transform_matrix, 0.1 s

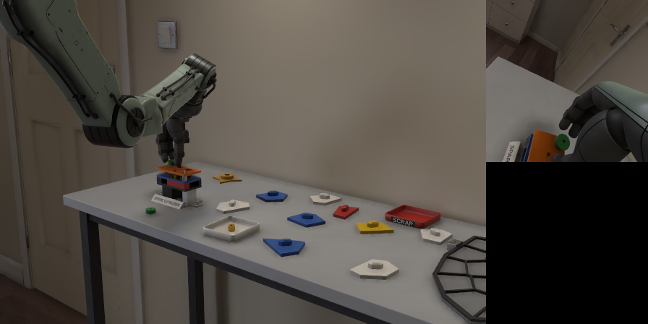R 657 314 105, 0 0 -100, 29 96 0, 37, tips 20 29 148, 30 85 150, 8 84 149, -13 48 79. Camera -401 -961 499, 70 68 -24, 69 -72 -1
matrix: -0.956 0.294 -0.003 0.657 0.294 0.956 0.004 0.314 0.004 0.003 -1.000 0.105; gripper: 0.037; thumb: 0.020 0.029 0.148; index: 0.030 0.085 0.150; middle: 0.008 0.084 0.149; ring: -0.013 0.048 0.079

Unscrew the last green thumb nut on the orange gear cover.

matrix: -0.956 0.294 -0.002 0.662 0.294 0.956 0.003 0.329 0.003 0.003 -1.000 0.105; gripper: 0.036; thumb: 0.019 0.029 0.149; index: 0.030 0.084 0.151
